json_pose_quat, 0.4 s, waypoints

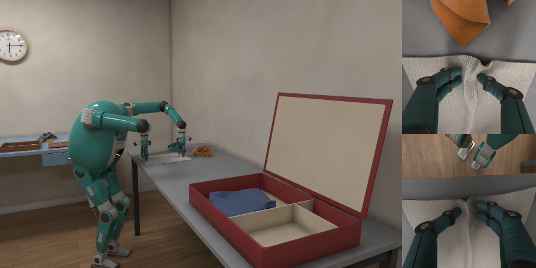R 262 117 19, 0 0 -100, -62 78 1, 26, tips 0 -23 145, 12 21 146, -12 21 146. L 493 302 19, 0 0 -100, 62 -78 0, 27, tips 0 23 146, 12 -21 146, -12 -21 146. Base. Camera 1177 -1871 608, -23 95 -18, 97 24 0
{"right": {"position": [0.262, 0.117, 0.019], "rotation": [0.001, 0.329, -0.944, -0.002], "gripper": 0.026, "thumb": [0.000, -0.023, 0.145], "index": [0.012, 0.021, 0.146], "middle": [-0.012, 0.021, 0.146]}, "left": {"position": [0.493, 0.302, 0.019], "rotation": [0.001, -0.944, -0.331, -0.001], "gripper": 0.027, "thumb": [0.000, 0.023, 0.146], "index": [0.012, -0.021, 0.146], "middle": [-0.012, -0.021, 0.146]}, "base": [0.000, 0.000, 0.000]}

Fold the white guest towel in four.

{"right": {"position": [0.263, 0.117, 0.015], "gripper": 0.000, "thumb": [0.000, 0.003, 0.135], "index": [0.012, 0.001, 0.140], "middle": [-0.012, 0.001, 0.140]}, "left": {"position": [0.493, 0.303, 0.016], "rotation": [-0.001, -0.943, -0.331, 0.003], "gripper": 0.000, "thumb": [0.000, 0.000, 0.137], "index": [0.012, -0.002, 0.141], "middle": [-0.012, -0.002, 0.141]}}
